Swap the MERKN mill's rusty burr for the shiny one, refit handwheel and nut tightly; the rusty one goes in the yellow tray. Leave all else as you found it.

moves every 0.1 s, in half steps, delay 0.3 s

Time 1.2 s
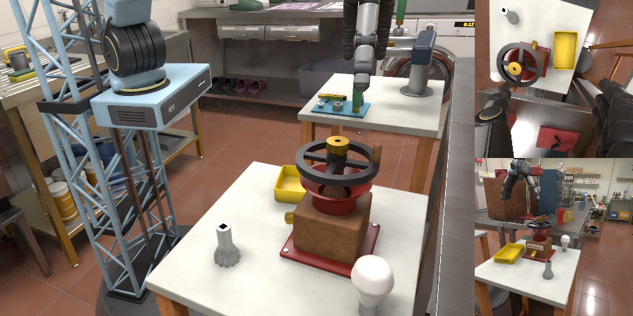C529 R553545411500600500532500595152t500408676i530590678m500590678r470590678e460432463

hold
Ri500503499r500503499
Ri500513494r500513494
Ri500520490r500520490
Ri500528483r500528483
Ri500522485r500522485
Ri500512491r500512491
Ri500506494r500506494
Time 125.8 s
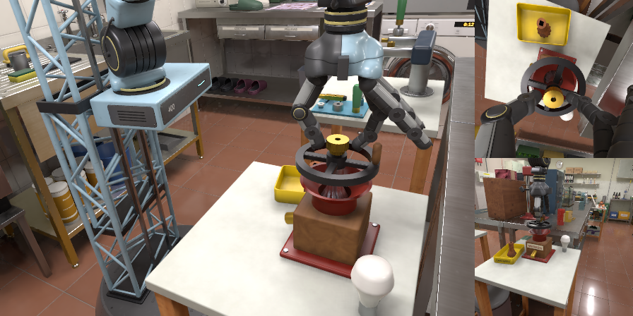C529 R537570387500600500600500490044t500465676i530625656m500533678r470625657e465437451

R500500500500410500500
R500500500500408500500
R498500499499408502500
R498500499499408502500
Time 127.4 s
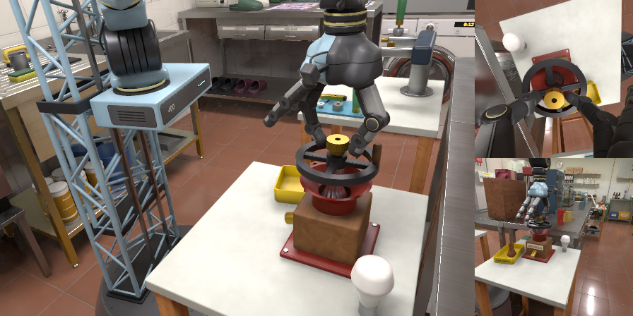C529 R537570386500600500429500570044t500465676i530625656m500533678r470625657e451441435

Rt500506500m500495500
R499500502500506500500m500495500
R500498500500510500500t500505500m500495500
R500498500500522500500t500501500m500495500
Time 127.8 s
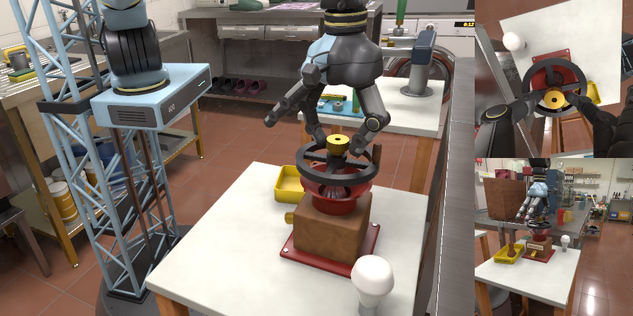C529 R537570386500600500430500572041t500467676i530625656m500531678r470625657e451441435

R500500500500536500500t500503499i500499501m500496499r500499501
R500500500500560500500t500508497i500494505m500488496r500496504
R500500500500582500500t500514495i500493506m500481493r500493506
R500498500500594500500i500493506m500480493r500492507
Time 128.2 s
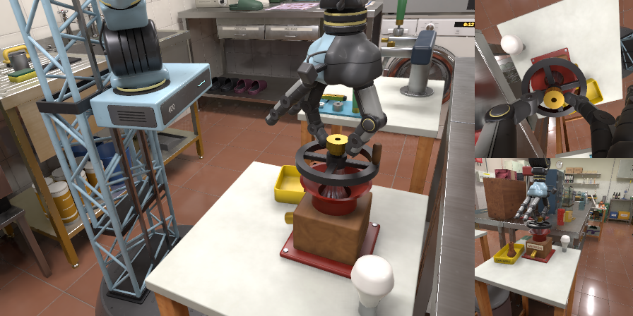C529 R537570387500600500439500579034t500470676i530625656m500527679r470625657e452440437

R500498500500596500500t500514496i500492506m500480493r500490508
R500498500500596500500i500492506r500492506
R500498500500596500500i500492506m500480493
R500498500500596500500i500492505r500496503
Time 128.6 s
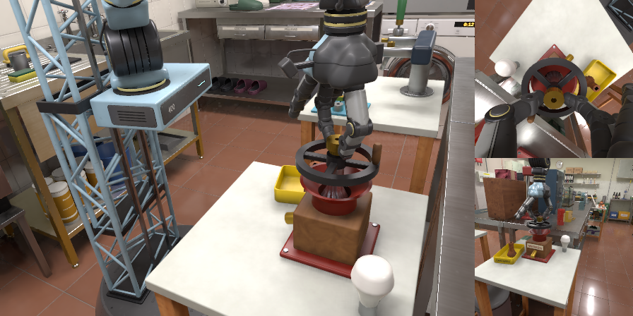C529 R537570387500600500494500600031t500472675i530618663m500526678r470616664e456439441

R502498501500594500500i500492505r500497502
R500498500500592500500i500493504
R500498500500592500500i500492504
R500498500500592500500
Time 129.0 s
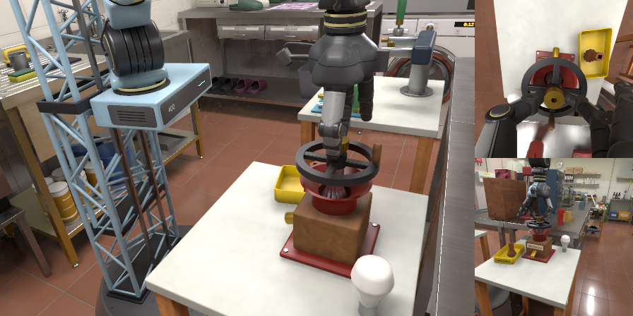C529 R537570387500600500560500580030t500472676i530608670m500526678r470610669e460438446

R500498500500590500500i500494503
R500498500500590500500i500494503r500499500
R500498500500592500500
R500498500500592500500i500497501r500498501
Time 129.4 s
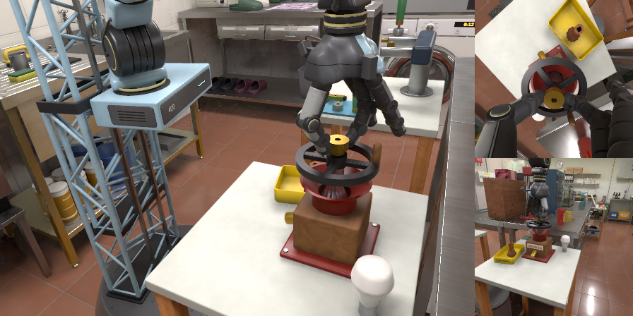C529 R537571387500600500597500526030t500472676i530600674m500526678r470608670e464437450

R500498500500592500500r500495503
R500498500500592500500
R500498500500592500500
R500498500500590500500
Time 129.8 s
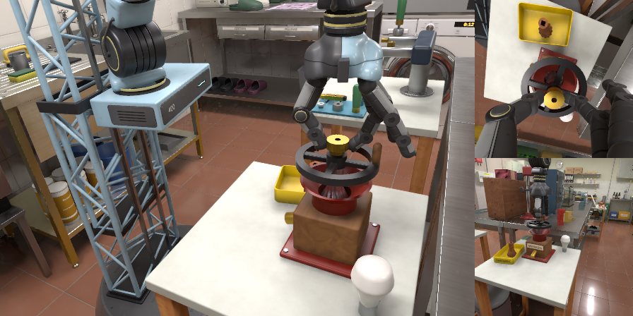C529 R537571387500600500592500461030t500472676i530594676m500526678r470606671e468437454

R498498499500590500500
R498498499500592500500
R498498499500592500500
R498498499500592500500
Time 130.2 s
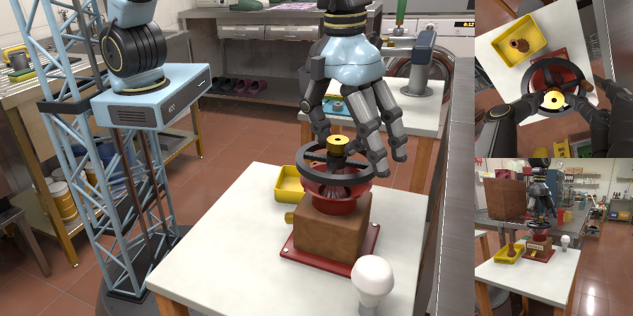C529 R537571387500600500548500412030t500472676i530594676m500526678r470602674e471437458

R498498499500592500500
R498498499500592500500e513502513
R497498501500592500500
R497498501500590500500
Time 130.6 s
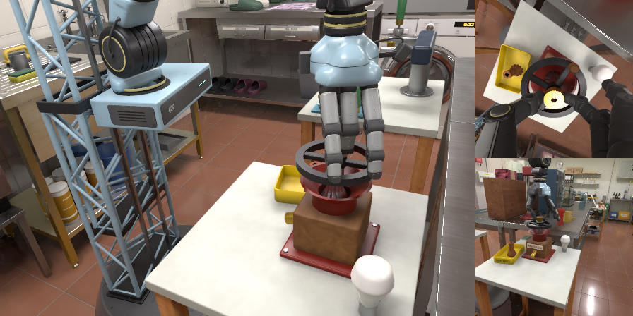C529 R537571387501600500483500402030t500472676i530594676m500526678r470602674e475437461

R499498502502590501500
R497498501502592501500
R497498501500594500500
R499498502500596500500
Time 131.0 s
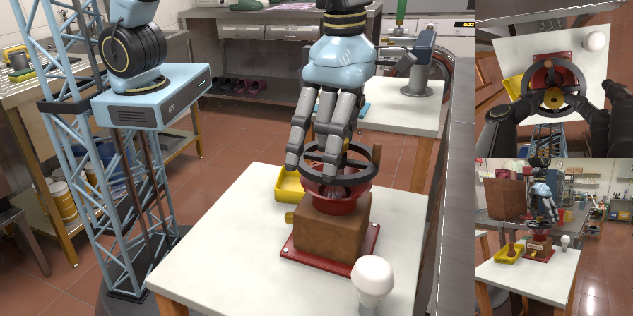C529 R537571386501600500426500433030t500472676i530594676m500526678r470602674e478438465

R499498502500596500500
R500498500502596501500
R499498502502596501500
R500500500500594500500
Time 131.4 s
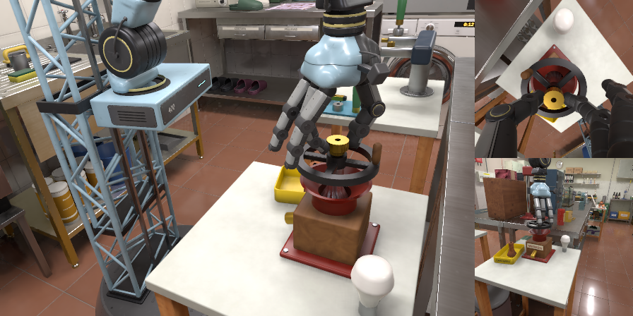C529 R537571386501600500400501496030t500472676i530594676m500526678r470602674e483439469

R499498502500570500500
R500498500500534500500
hold
hold
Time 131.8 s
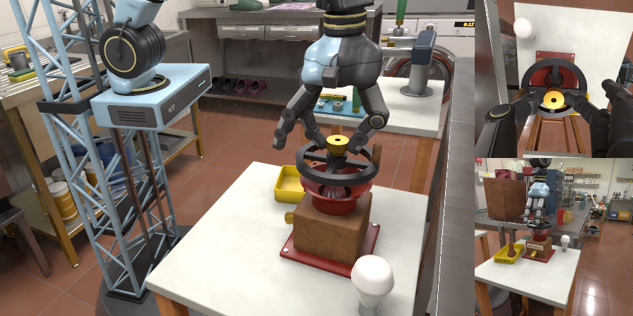C529 R537571386501600500420501560030t500472676i530594676m500526678r470602674e488441473

hold
hold
hold
R499496502
hold
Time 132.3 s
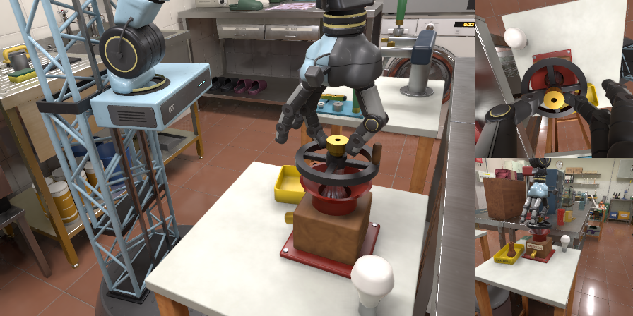C529 R537571386500600500425500566030t500472676i530594676m500526678r470602674e489441473

hold
R500498500500498500500t500510497m500486495
R500498500500496500500t500503499m500496499
R500496500500494500500t500499500m500501500
R499498502500490500500
R499498502500478500500t500499500
R500498500500464500500t500499500m500501500
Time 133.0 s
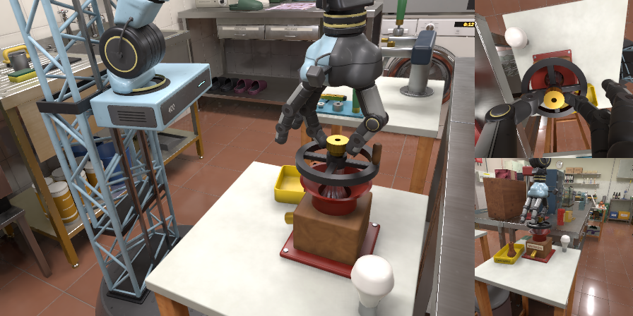C529 R537570386500600500423500564033t500471676i530594676m500527678r470602674e489441473

R500498500500440500500t500497500m500503500
R500500500500418500500t500495500i500511494m500505500r500509495
R500500500500406500500i500517491r500513491
R498500499500404500500i500517491r500512492
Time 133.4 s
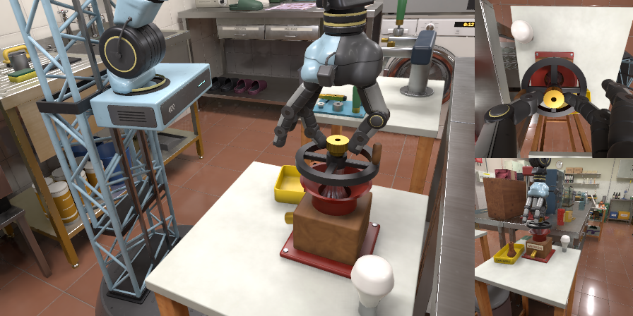C529 R537570387500600500409500541035t500470676i530594676m500528678r470602674e486440472

R500500500498404499500i500515490
R500498500498406499500i500514490r500514489
R500498500500406500500i500511491r500510491
R500500500500406500500i500507494r500508493
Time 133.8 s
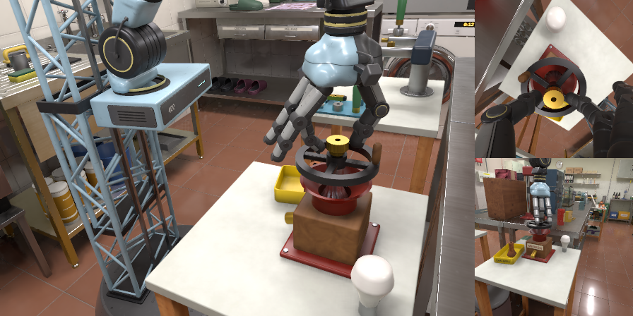C529 R537570386500600500404500473044t500465676i530613666m500532678r470613667e482439467

R500500500500408500500i500502498
R499500502500408500500
R499500502500408500500i500503497r500505496e477496477
R500500500500410500500i500505496r500505496
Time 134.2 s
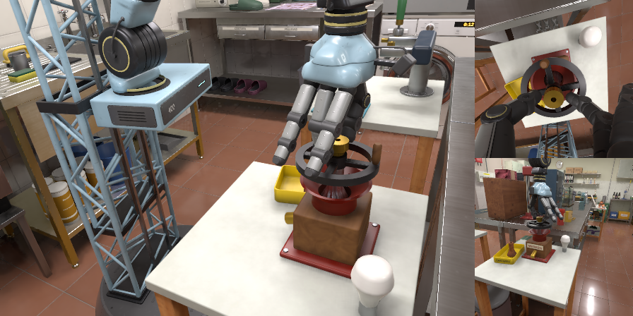C529 R537570386500600500442500418044t500465676i530621661m500532678r470620661e477438464

R500498500500410500500
R500498500500408500500i500504496r500501499
R500498500500408500500i500501499r500501499
R500496500500410500500
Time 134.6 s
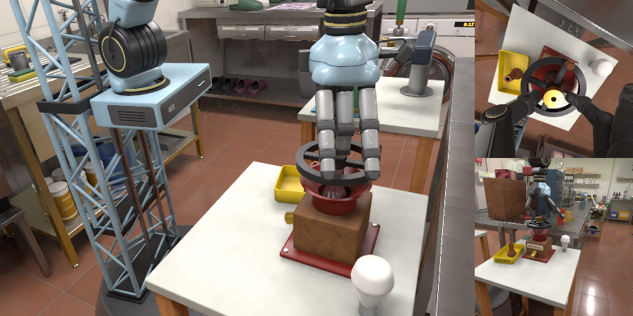C529 R537570387500600500505500400044t500465676i530624658m500532678r470624657e473437459

R500496500500410500500
R500498500500408500500
R498500499500408500500
R500500500500410500500
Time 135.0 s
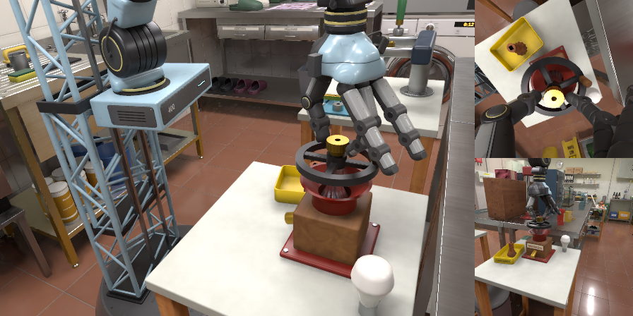C529 R537570387500600500566500425044t500465676i530625657m500532678r470623658e469437456

R500500500500410500500
R500500500500408500500
R500502500500408500500
R500502500500410500500
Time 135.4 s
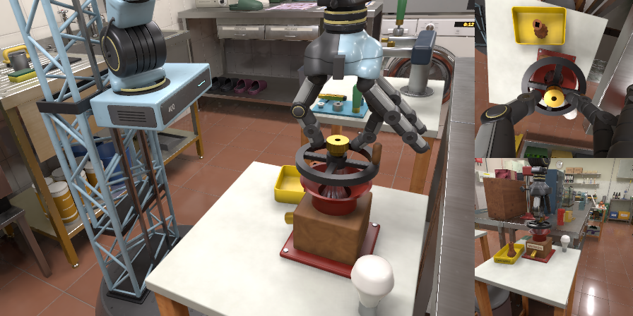C529 R537570387500600500598500482044t500465676i530625657m500532678r470623658e466437453

R500502500500410500500
R498502499500408500500
R500502500500408500500e479504474
R500500500500410500500
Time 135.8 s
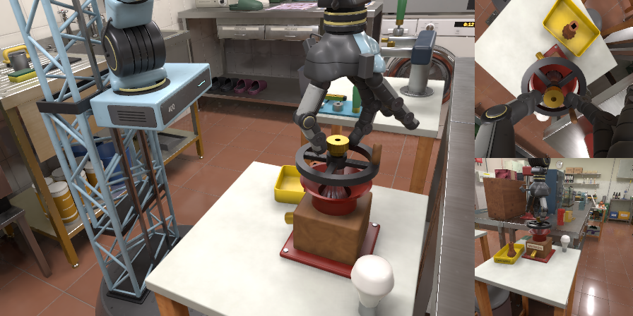C529 R537570387500600500588500547044t500465676i530625657m500532678r470623658e462437449

R500500500500408500500
R500500500500406500500
R500500500499406502500
R498500499500406500500
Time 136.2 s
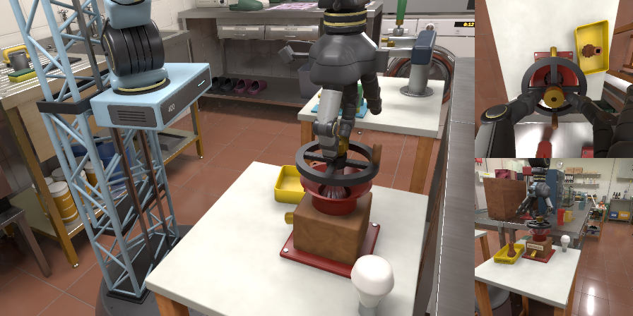C529 R537570387500600500540500592044t500465676i530625657m500532678r470623658e458438444

R500500500500404500500
R500500500500404500500
R502500501500406500500
R500500500500430500500
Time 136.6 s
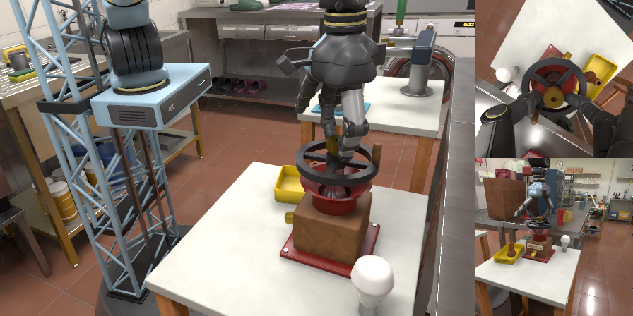C529 R537570387500600500472500596044t500465676i530625657m500532678r470623658e454439439

R498500499500466500500
R500500500
hold
hold
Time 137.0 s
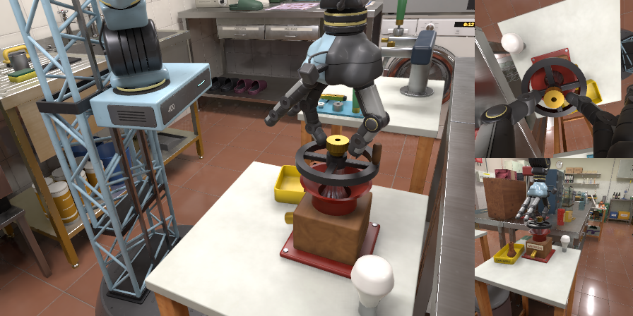C529 R537570386500600500429500571044t500465676i530625657m500532678r470623658e451441435

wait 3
R499502502
hold
R500500500
hold
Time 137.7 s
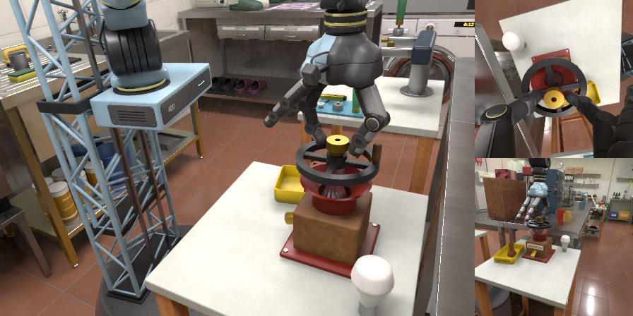C529 R537570387500600500429500571044t500465676i530625657m500532678r470623658e451441435

Rt500503500m500498500
R500500500500502500500t500506500m500495500
R500500500500504500500
R500500500500508500500t500506500m500495500
R500500500500512500500t500506500m500495500
